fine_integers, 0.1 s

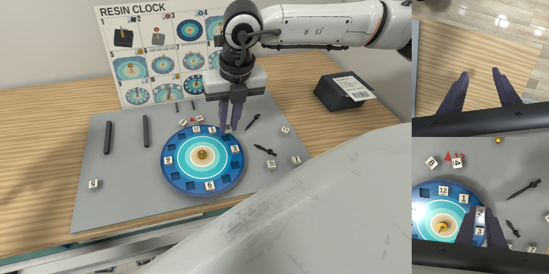R 402 -277 72, 1 -1 -100, -36 -93 0, 19. L 505 316 127, 1 0 -100, -5 100 0, 50. Base. Head -32 52. Camera 134 -39 476, 52 -33 -79, -53 -85 0
40159,-27689,7200,30831,-5764,132,1887,50502,31592,12709,-852,31347,-8,5022,0,0,0,-5569,9084

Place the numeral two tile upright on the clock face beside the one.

39199,-26728,6325,30903,-5530,-5,908,50513,31584,12714,-855,31348,-4,5022,-19,0,1,-5565,9083
